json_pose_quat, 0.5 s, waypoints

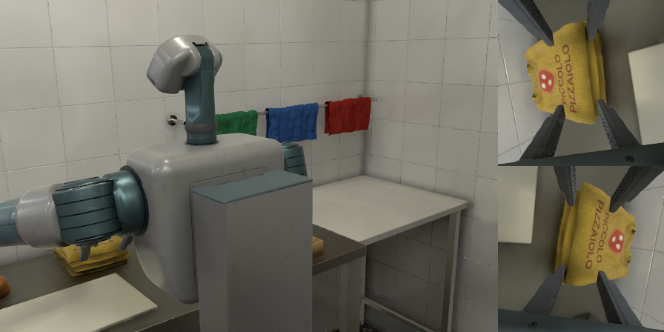R 698 -64 100, 67 8 -74, 74 -1 67, 57. L 701 63 101, 66 -10 -74, -74 2 -67, 57. Base. Camera -773 527 710, 77 -60 -24, -62 -78 -2
{"right": {"position": [0.698, -0.064, 0.100], "rotation": [0.225, 0.654, 0.665, 0.281], "gripper": 0.057}, "left": {"position": [0.701, 0.063, 0.101], "rotation": [0.221, -0.641, 0.678, -0.284], "gripper": 0.057}, "base": [0.000, 0.000, 0.000]}

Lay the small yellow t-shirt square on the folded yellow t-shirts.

{"right": {"position": [0.701, -0.064, 0.086]}, "left": {"position": [0.704, 0.063, 0.087]}}
